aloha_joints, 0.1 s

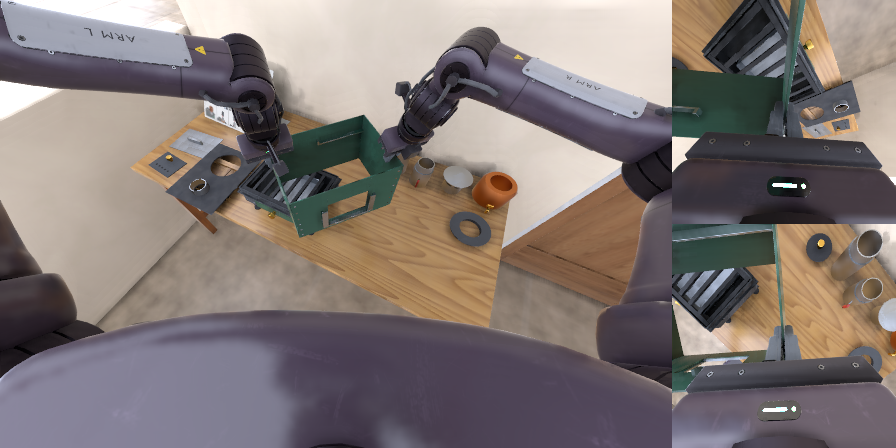R joints 94 38 -90 94 -73 -8 -62, 592 -121 323, 34 16 -93, 44 -90 0, 3. L joints 122 31 -127 104 -66 -1 4, 559 193 321, 34 16 -93, -44 90 0, 3. Torso joints 722. Base. Camera 126 3 756, 50 2 -87, 4 -100 0
[2.129, 0.536, -2.223, 1.809, -1.152, -0.013, 0.078, 0.03, 1.634, 0.669, -1.570, 1.632, -1.268, -0.144, -1.077, 0.03, 0.722, 0.000, 0.000, 0.000]

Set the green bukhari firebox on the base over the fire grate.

[2.114, 0.624, -2.201, 1.807, -1.186, -0.041, -0.011, 0.00, 1.638, 0.601, -1.564, 1.628, -1.287, -0.160, -1.005, 0.00, 0.722, 0.000, 0.000, 0.000]
